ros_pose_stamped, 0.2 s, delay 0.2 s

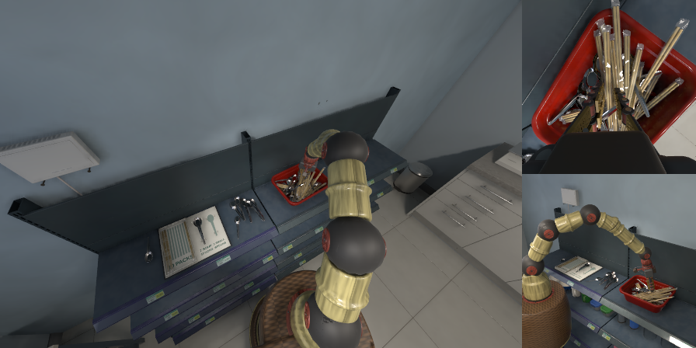R 714 -234 109, 22 -6 -97, -52 -85 -7, 20. Base. Camera 58 173 957, 65 -13 -75, -20 -98 0
pose: {position: {x: 0.7140, y: -0.2342, z: 0.1093}, orientation: {x: -0.955, y: 0.274, z: -0.113, w: 0.003}}
gripper: {position: 0.0203}
base: {forward: 0.0000, left: 0.0000, turn_left: 0.000}

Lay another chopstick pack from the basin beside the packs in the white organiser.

pose: {position: {x: 0.7177, y: -0.2359, z: 0.0918}, orientation: {x: -0.955, y: 0.275, z: -0.113, w: 0.000}}
base: {forward: 0.0000, left: -0.0002, turn_left: 0.000}
